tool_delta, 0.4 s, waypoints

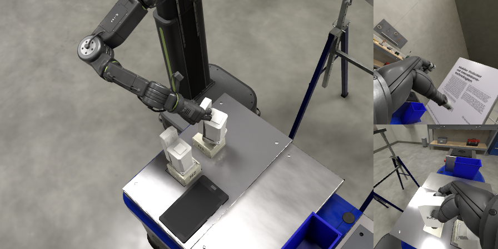R -76 1221 814, 32 77 55, 71 19 -68, 18, tips 7 24 103, 19 52 105, 6 57 106, -8 36 47, -18 35 43. L 321 952 1016, -74 -10 -66, -64 38 66, 81, tips 13 10 103, 18 -89 104, 3 -89 105, -11 -90 102, -24 -88 86. Camera 2224, -9 85 52, 99 11 0

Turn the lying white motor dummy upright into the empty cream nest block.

R498501502500500500485t511537480i498485494m498474486r500500500l500500500 L499499500
